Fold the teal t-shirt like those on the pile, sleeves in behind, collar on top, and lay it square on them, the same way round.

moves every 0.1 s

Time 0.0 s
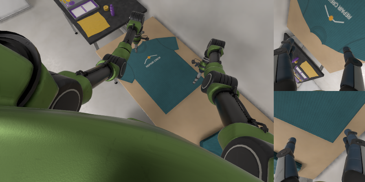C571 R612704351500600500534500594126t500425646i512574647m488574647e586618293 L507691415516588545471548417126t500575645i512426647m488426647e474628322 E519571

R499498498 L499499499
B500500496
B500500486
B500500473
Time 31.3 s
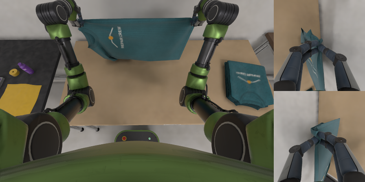C567 R580613399505584553514552416000t500490644i512504646m488504646e568636297 L426613400496584554516448584000t500505646i512489647m488491646e436636298 E500566

R500529470496500497500 L500529470496500503500
R499529470496500497500 L500529470496500503500
R499529471496500497500 L500529471496500503500
R499529471496500497500 L500529471496500503500
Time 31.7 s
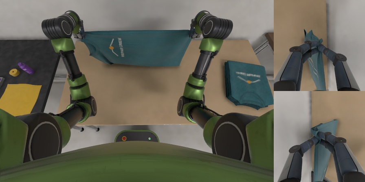C567 R579623389508587550516548414000t500490644i512504646m488504646e565643287 L426623391493586550518452586000t500505646i512489647m488491646e438643288 E500566

R500529471496500497500 L500529471496500503500
R500529470496500496500 L500529471496500504500
R500529470496500496500 L500529470496500504500
R499529470496500496500 L500529470496500504500
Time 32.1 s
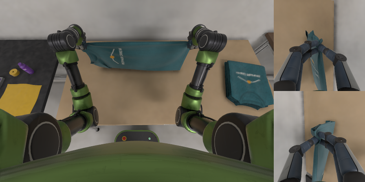C567 R579634379512588545518543412000t500490644i512504646m488504646e563648276 L426634381489588546520457588000t500505646i512489647m488491646e440648277 E500566

R499528471496500497500 L500528470496500503500
R500528471496500497500 L500528471496500503500
R500529471496500496500 L500529471497500504500
R500529470497500496500 L500529471497500504500
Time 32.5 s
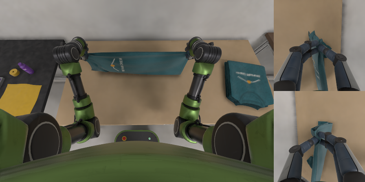C567 R579644369515590541520538410000t500490644i512504646m488504646e560652264 L426644371486590542522461590000t500505646i512489647m488491646e442652265 E500566

R499529470497500496500 L500529470497500504500
R499529471497500496500 L500529471497500504500
R499529471497500495500 L500529471497500505500
R500530471497500495500 L500530471497500505500
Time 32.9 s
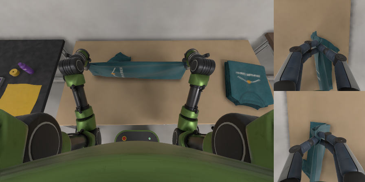C567 R578654360520590538522534408000t500490644i512504646m488504646e558654251 L426654361481590539524466591000t500505646i512489647m488491646e445654252 E500566

R500530471497500495500 L500530471497500505500
R500529471497500495500 L500530471497500505500
R499529471497500495500 L500529471497500505500
R500529471497500495500 L500529471497500505500
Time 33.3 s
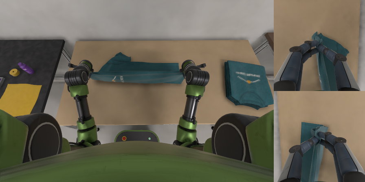C567 R578665350525590535523529407000t500490644i512504646m488504647e555654238 L426665351476590536526471592000t500505646i512489647m488491646e447654238 E500566

R499530471497500495500 L500529470497500505500
R500529470497500495500 L501529470497500505500
R499529470497501495500 L500529470497499505500
R500529470497501495500 L500529470497499505500
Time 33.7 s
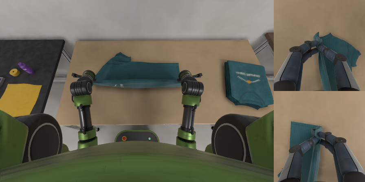C567 R578675340531590531525524406000t500490644i512504646m488504647e553652225 L426675341470590532527476593000t500505645i512489647m488491646e448652226 E500566

R500529470498501495500 L500529470498499505500
R500528470498500496500 L500528470498500505500
R499528469498500496500 L500528470498500504500
R499528469498501496500 L500528470498499504500
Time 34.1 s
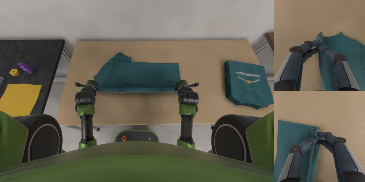C567 R578685330535589529525521406000t500490644i512504646m488504647e552649213 L426685331465589530528480594000t500505645i512489647m488491646e449649214 E500566

R499527470498501496500 L500527470498499504500
R500525472499501496500 L500525471
R500522474499500497500 L500523473499500503500
R500521475499500497500 L500521475499499503500
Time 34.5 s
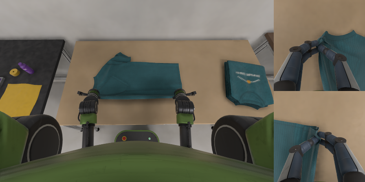C567 R578694320539588527526518405000t500490644i512504646m488504647e552645203 L425694321461588528528482594000t500505645i512489647m488491646e449645204 E500566

R499519478 L501519478
R499517480499501498500 L500516481499499502500
R499514483 L500514483
R500511486499500498500 L500511486499500502500
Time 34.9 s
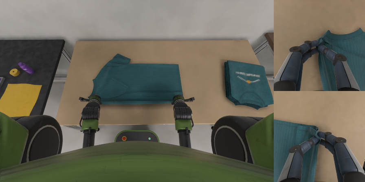C567 R577700313541587526525516405000t500490644i512504646m488504647e553642197 L426700315459587527528484595000t500505645i512489647m488491646e449642198 E500566

R500509489 L500510488
R500507491 L500508491
R500505494
hold
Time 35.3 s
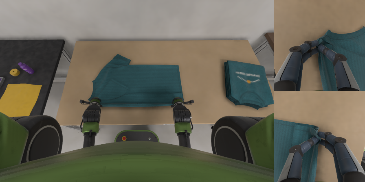C567 R577702310542587526526516405000t500490644i512504646m488504647e553640195 L426702312458587527528484595000t500505645i512489647m488491646e448640196 E500566

hold
hold
L500500499
R501500498501500499500 L500501497501500501500
R500501495502499498500 L500501494502501502500
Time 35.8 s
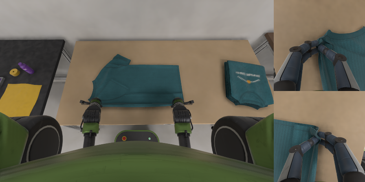C567 R577702310542587526526516405000t500490644i512504646m488504647e553640194 L426702311458587527528484595000t500505645i512489647m488491646e448640195 E500566

R500502491504499498500 L500502491504502502500
R499503488505498498500 L500503489505503502500
R499503487505497497500 L500504487506503503500
R499504486505497497500 L501503487506503503500
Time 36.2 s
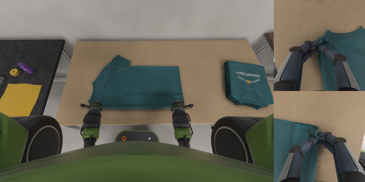C567 R577703306544584532529521407000t500490644i512504646m488504646e554637190 L426703308457584534532479593000t500505645i512489647m488491646e449637191 E500566

R499503489505497497500 L501503488505502502500
R499503491504498498500 L501502491504502502500
L500502494
hold
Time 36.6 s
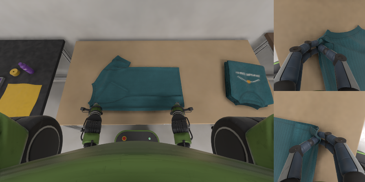C567 R577704303545581537532524408000t500490644i512504646m488504646e554634186 L426704305456581538534476591000t500505645i512489647m488491646e448634187 E500566

R500500500
hold
hold
Rt500521489 Lt500477486i500519491m500515493
R501500500t500511494i500493496m500492495 Lt500488492i500510495m500507496
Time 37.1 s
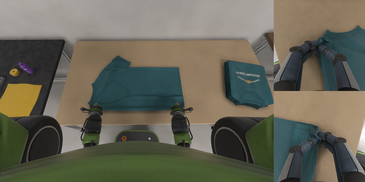C567 R576704303545581537532524408000t500490644i512504646m488504646e555634186 L426704305456581538534476591000t500505645i512489647m488491646e448634187 E500566

Rt500493500i500512500m500512500 Lt500509499i500493499m500491500
Rt500480501i500522500m500520500 Lt500523500i500482500m500480501
Rt500477502i500522501m500521501 Lt500527501i500479501m500478502
Ri500518501m500520500 Li500485500
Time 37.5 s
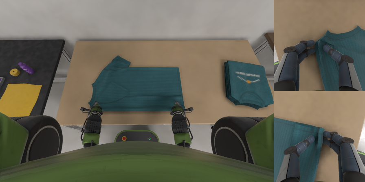C567 R577704303545581537532524408029t500474645i512522646m488518646e554634186 L426704305456581538534476591030t500524645i512475647m488479645e448634187 E500566

R500500500t500494500i500509500m500516500 Lt500508500i500494500m500487501
Rm500515501 Lm500488502
Rm500513501 Lm500488502
R500501499m500511502 L500501499m500488502
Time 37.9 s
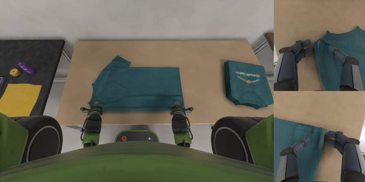C567 R577703304545581537532524408044t500468645i512530646m488528645e554634186 L426703305456581539534476591044t500532645i512469647m488474645e448634187 E500566

R500500497m500511502 L500500497m500487502
R500499496 L500499496m500487502
R500498495m500509502 L500499495
R500498495 L500498495
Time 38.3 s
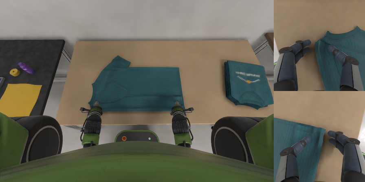C567 R577703303545581537532524408047t500468645i512530646m488534646e554633185 L426703304455581538534476591047t500532645i512469647m488467646e448633186 E500566

R500497495m500505501 L500497495
R500497496m500502501 L500497496m500496501
R500496498m500499500 L499496497m500499501
R500495499m500494499 L499495498499499500500m500506500
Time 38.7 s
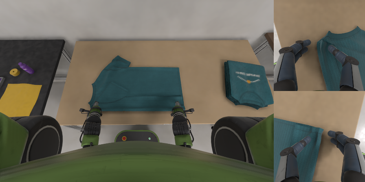C567 R577702301545581536532524408049t500468645i512530646m488538648e554632183 L426702302456581538534476591050t500532645i512469647m488461648e449632184 E500566

R500493499499501500500m500493499 L499493499m500508499
R500491499498501500500 L500491500498499500500m500507499
R500488500497502500500 L500488500497499500500
R500485502496502501500 L501485502496498499500
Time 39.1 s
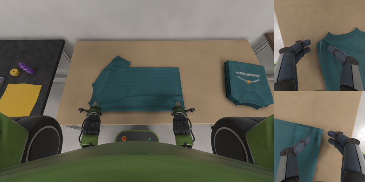C567 R577699301546582534530522407046t500468645i512530646m488531647e555631183 L426699302455582536533478592046t500532645i512469647m488469647e448631184 E500566

R500481503495502502500 L500482503495497498500
R501477506494503503500 L500477507494497497500
R501474510493504503500 L499474509493496497500
R500474513493504503500 L500473513493496497500
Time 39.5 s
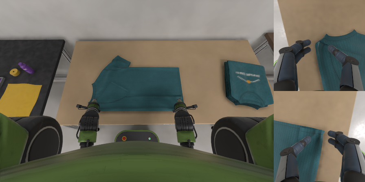C567 R577691302544585527527517405046t500468645i512530646m488531647e555633185 L426691304456585529529483594046t500532645i512469647m488469647e447633186 E500566

R500475514493503503500 L500475514493496497500
R500483510495502502500 L500483510495498498500
L500491505497499499500
R500498501
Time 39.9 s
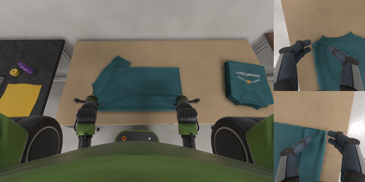C567 R577685305543588521523511403046t500468645i512530646m488531647e555638190 L426685306458588522526489596046t500532645i512469647m488469647e447637191 E500566

hold
R500499500 L500500500
hold
hold
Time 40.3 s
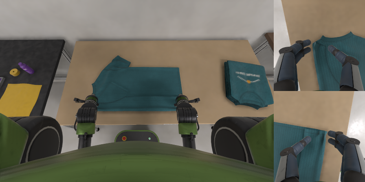C567 R577685305543588520523511403046t500468645i512530646m488531647e555638191 L426685307458588521526489596046t500532645i512469647m488469647e447638192 E500566

R500500501 L500501501
R500501502 L500501502
L500501502
hold
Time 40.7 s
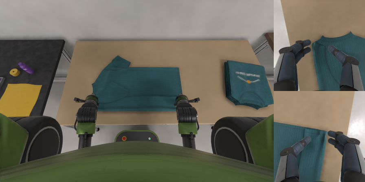C567 R577685306543588520523511403046t500468645i512530646m488531647e555638191 L426685307458588522526489596046t500532645i512469647m488469647e447638192 E500566

hold
hold
B500498500
B500487500
B500472500
